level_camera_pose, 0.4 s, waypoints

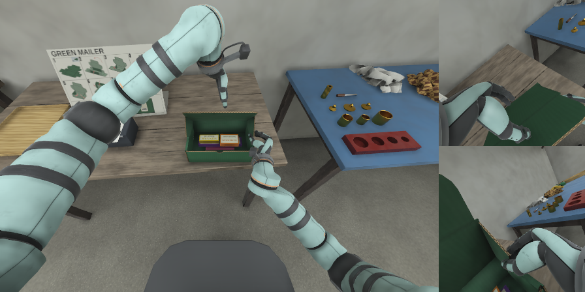R 122 453 378, -48 25 84, 87 0 49, 2, tips 13 30 104, 18 45 106, 4 45 106. L 16 315 399, 21 92 -33, 0 -34 -94, 55, tips 12 -5 105, 18 -73 105, 3 -73 105. Base. Head 0 46. Camera 1343, 0 81 58, 100 0 0
R531613345452525584587500549002t500500500i500500500m500500500 L504579350521592467500466406055t500500500i500500500m500500500 B500500500 E500500

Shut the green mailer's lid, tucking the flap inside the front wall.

R530614345452525584587500550000t500506498i499493497m500498499 L503580349521592467500466406055i500499500
